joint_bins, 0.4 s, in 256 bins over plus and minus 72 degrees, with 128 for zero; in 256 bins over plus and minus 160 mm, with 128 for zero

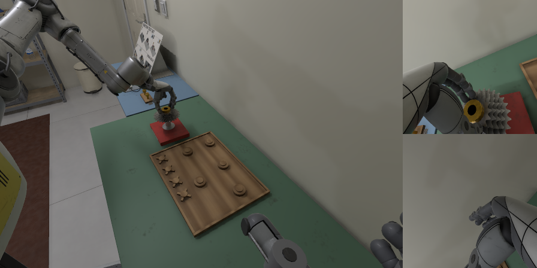R joints 17 97 -18 123 -27 12 -136, 535 -233 507, 14 99 -3, 94 -14 -31, 104, tips 9 -10 133, 25 112 135, 7 113 135, -11 113 131. L joints 18 104 -59 129 25 -50 108, 463 541 137, 0 0 -100, -82 -58 0, 45, tips 14 -20 134, 26 -81 136, 7 -81 136, -11 -43 71. Torso joints 767. Base. Camera 428 -276 654, 17 75 -64, 97 -25 -3

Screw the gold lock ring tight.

128 128 128 128 128 128 128 255 128 128 128 128 128 128 128 128 128 128 128 128 127 129 128 127 127 132 125 85 128 124 128 128 133 128 128 132 129 128 128 128 128 128 128 128
